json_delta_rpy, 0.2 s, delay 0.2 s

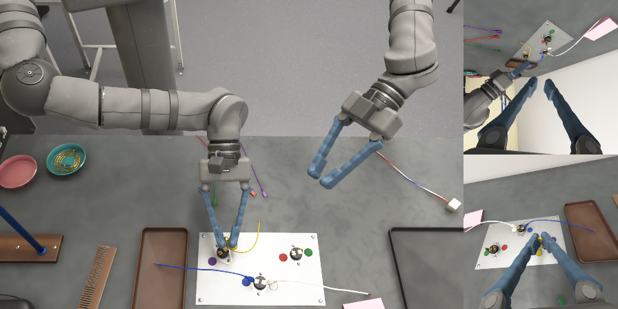R 650 50 56, 76 -21 -61, -26 -97 0, 3. L 631 238 175, 38 -75 -54, 93 28 25, 16. Camera 950 -39 805, -54 17 -82, 30 95 0

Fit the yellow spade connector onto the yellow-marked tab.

{"right": {"position": {"x": -0.1, "y": 0.3, "z": -4.4}, "grip": 0.00}}
